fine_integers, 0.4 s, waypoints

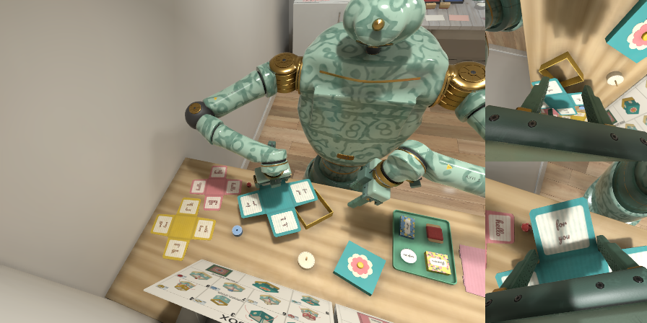R 327 -234 76, -25 -15 -96, -51 86 0, 95. L 368 32 166, 1 -41 -91, 100 0 1, 54. Base. Camera 804 -59 859, -54 -31 -78, -33 93 -14
32719,-23415,7575,7603,-27516,1133,9534,36844,3179,16551,19899,19836,-4113,5384,0,0,0

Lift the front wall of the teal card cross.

32534,-14364,6673,10487,-26627,1538,8892,36846,3183,16555,19893,19832,-4121,5384,3,-1,-1
